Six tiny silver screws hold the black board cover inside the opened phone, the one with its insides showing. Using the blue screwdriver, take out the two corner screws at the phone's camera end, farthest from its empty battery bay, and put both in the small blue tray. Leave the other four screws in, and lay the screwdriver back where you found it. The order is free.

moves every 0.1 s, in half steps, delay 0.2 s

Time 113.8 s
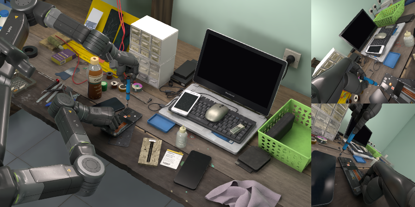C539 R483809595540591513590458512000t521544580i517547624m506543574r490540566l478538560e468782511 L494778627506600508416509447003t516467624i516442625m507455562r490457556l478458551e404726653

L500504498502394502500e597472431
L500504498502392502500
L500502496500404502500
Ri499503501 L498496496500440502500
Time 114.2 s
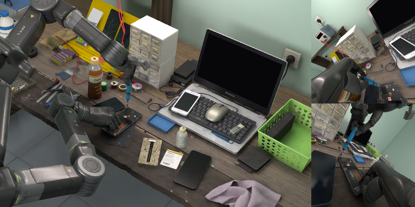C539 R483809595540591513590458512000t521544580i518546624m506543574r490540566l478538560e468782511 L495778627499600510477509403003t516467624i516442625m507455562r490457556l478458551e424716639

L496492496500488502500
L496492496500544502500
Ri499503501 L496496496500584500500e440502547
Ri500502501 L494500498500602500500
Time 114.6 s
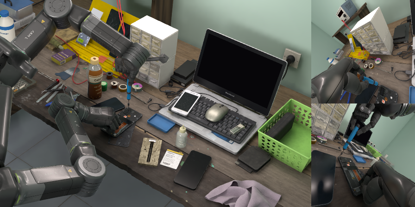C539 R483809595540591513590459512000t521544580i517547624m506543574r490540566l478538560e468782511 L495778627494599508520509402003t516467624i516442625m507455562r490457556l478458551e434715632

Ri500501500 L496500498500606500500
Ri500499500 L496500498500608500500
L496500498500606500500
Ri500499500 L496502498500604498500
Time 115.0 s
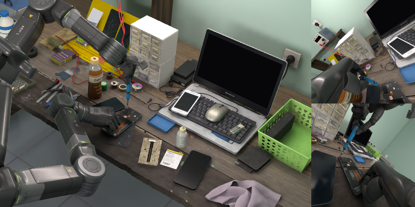C539 R483809595540591513590458512000t521544580i517549625m506543574r490540566l478538560e468782511 L494777627500599510453509412003t516467624i516442625m507455562r490457556l478458551e418718644

L498500500500600498500e420578546
L498500500500594498500
L498500502500586498500
L500500502498582500500
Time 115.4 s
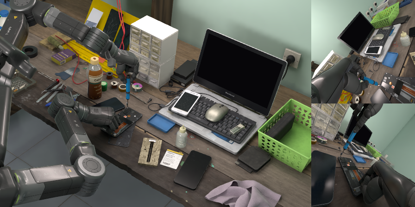C539 R483809595540591513590458512000t521544580i517548625m506543574r490540566l478538560e468782511 L494777627507599508405509469003t516467624i516442625m507455562r490457556l478458551e399731655

L500500502498580500500
L500500500498578500500
L500500500500580500500e528508499
L500500500500584500500
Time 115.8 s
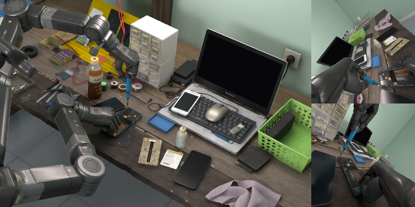C539 R483809595540591513590458512000t521544580i517548624m506543574r490540566l478538560e468782511 L494777627510599502405509529003t516467624i516442625m507455562r490457556l478458551e393738658

L500502500500588500500e560502491
L500498500498594498500
L500500498498590500500
L500500496500556498500
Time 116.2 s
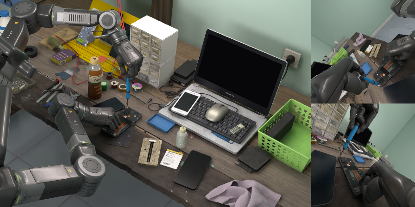C539 R483809595540591513590458512000t521544580i517548624m506543574r490540566l478538560e468782511 L495777627509600496439508578003t516467624i516442625m507455562r490457556l478458551e401739657

hold
hold
hold
hold
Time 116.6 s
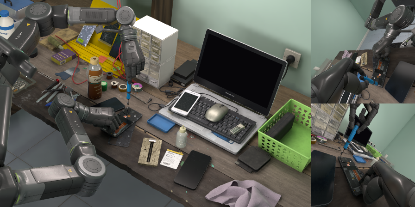C539 R483809595540591513590458512000t521544580i517547624m506543574r490540566l478538560e468782511 L495777627508599492476510597003t516467624i516442625m507455562r490457556l478458551e412738654

L500502500
L500504502
L498506502
L498506498
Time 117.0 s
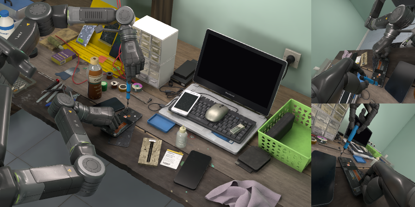C539 R483809595540591513590458512000t521544580i517547624m506543574r490540566l478538560e468782511 L495777627508599492476510597003t516467624i516442625m507455562r490457556l478458551e412738654

L498506498
L498506498
hold
hold
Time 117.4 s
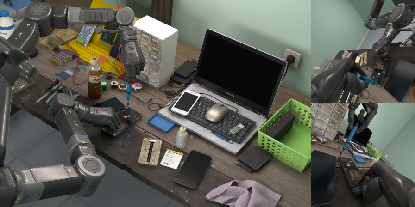C539 R483809595540591513590458512000t521544580i517547624m506543574r490540566l478538560e468782511 L495778628507599492476509597003t516467624i516442625m507455562r490457556l478458551e413738654

L498504498500456502500
L496504496500414502500
Ri500501500 L494502496500404500500
L496504496500412498500
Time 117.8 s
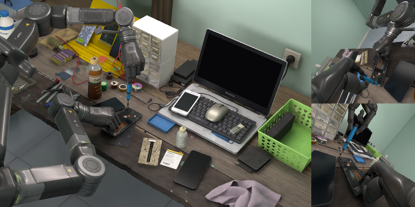C539 R483809595540591513590458512000t521544580i517547624m506543574r490540566l478538560e468782511 L495778628508599493465509593003t516467624i516442625m507455562r490457556l478458551e409738655

L498504494502416498500
L498502494502418500500
L498502494500420500500
Ri499503501 L498504496500420498500
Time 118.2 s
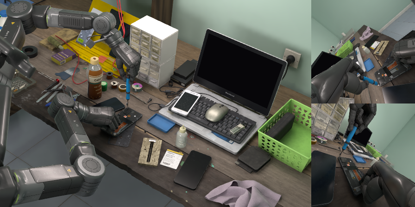C539 R483809595540591513590458512000t521544580i518546624m506543574r490540566l478538560e468782511 L494778628510600500415509551003t516467624i516442625m507455562r490457556l478458551e395740658

L498504496502420500500e518476493
L498504494502416500500
Ri499503501 L500504494502408502500
L500504496502400502500
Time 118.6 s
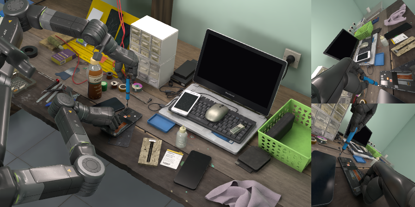C539 R483809595540591513590458512000t521544580i517547624m506543574r490540566l478538560e468782511 L494778628509599505400509496003t516467624i516442625m507455562r490457556l478458551e394736657

L502504496502396502500
Ri500501500 L502504496502394502500
L500504496502394502500
L500504498502392502500
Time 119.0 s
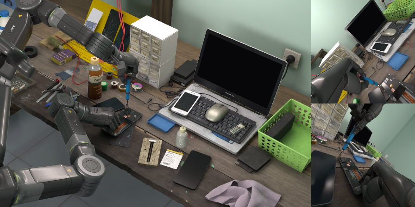C539 R483809595540591513590458512000t521544580i517549625m506543574r490540566l478538560e468782511 L494778627503600509427508432003t516467624i516442625m507455562r490457556l478458551e409722650

Ri500498499 L500504498502394502500
Ri500498500 L500504496502402502500e579502442
L500504494502440502500
hold
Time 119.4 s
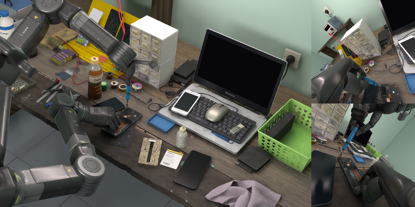C539 R483809595540591513590458512000t521544580i517550625m506543574r490540566l478538560e468782511 L494778627496599509496509400003t516467624i516442625m507455562r490457556l478458551e429714635

Ri500499500
Ri500498500
Ri500499500 L496504496
L494502496
